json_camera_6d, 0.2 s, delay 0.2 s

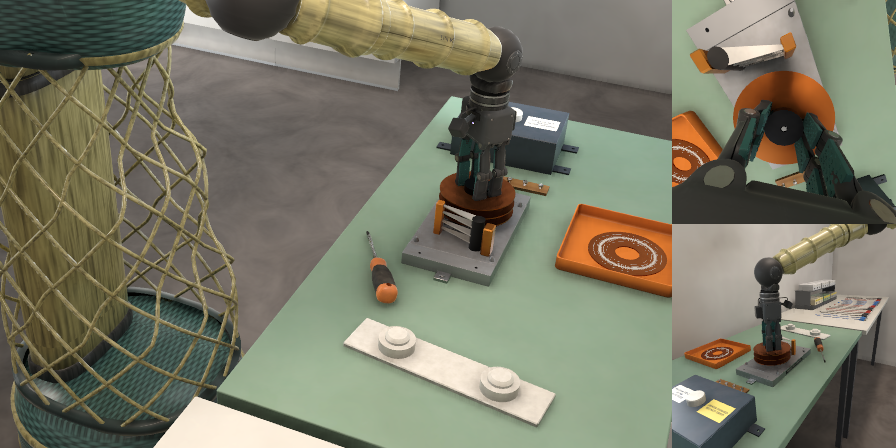R 244 -74 1582, -3 84 54, -43 -50 75, 43. Camera 1701, 3 -84 -54
{"arm": {"position": [0.244, -0.074, 1.582], "rotation": [-0.903, 0.214, -0.373, -0.430, -0.499, 0.753], "gripper": 0.043}}

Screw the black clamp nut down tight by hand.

{"arm": {"position": [0.244, -0.073, 1.582], "rotation": [-0.935, -0.214, 0.283, 0.354, -0.502, 0.789], "gripper": 0.033}}
